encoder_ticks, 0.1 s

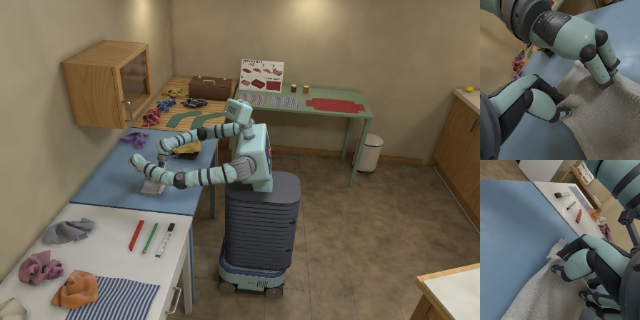R joints 88 22 -58 67 113 -75 -14, 571 92 39, 0 2 -100, 1 100 2, 4, tips 12 34 102, 18 50 106, 0 50 105. L joints 85 31 -44 45 128 -97 -39, 656 88 43, 0 -3 -100, 5 100 -3, 3, tips 13 -26 105, 18 -43 106, 3 -41 106. Torso joints 150. Base. Camera 13 1661 1227, 6 -84 -54, -99 -10 5
3050,2303,1393,2805,3330,1190,1885,4,12,34,102,18,50,106,0,50,105,3016,2404,1550,2565,3505,939,1605,3,13,-26,105,18,-43,106,3,-41,106,150,0,0,2048

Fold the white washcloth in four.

3080,2310,1394,2810,3352,1159,1917,0,17,63,85,16,25,92,4,36,98,3030,2417,1559,2581,3525,921,1633,0,18,-66,83,14,-15,89,5,-26,97,150,0,0,2048
